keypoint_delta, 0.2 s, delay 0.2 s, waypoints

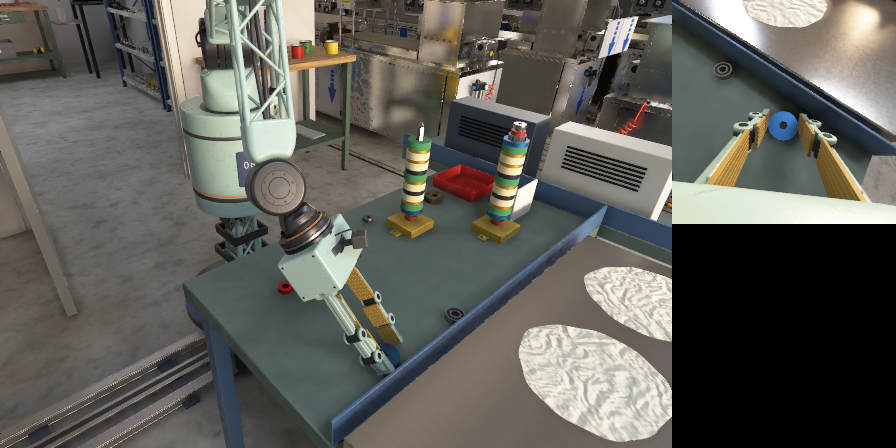R 94 579 540, 54 82 -19, -33 0 -94, 57. Camera 609, 1 52 85, 100 -2 0

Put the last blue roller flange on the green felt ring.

R502469510497500492502500507
